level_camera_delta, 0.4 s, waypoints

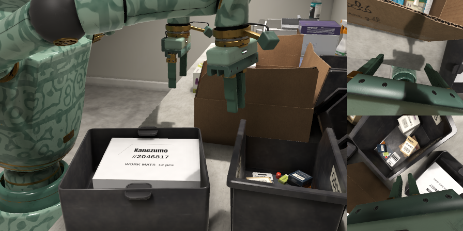R 122 245 624, 11 99 -2, -64 6 -76, 17. L 10 286 940, -1 100 0, -27 0 -96, 110. Camera 458, 0 40 92, 100 1 0

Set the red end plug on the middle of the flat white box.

R500500500500500500500 L499560500
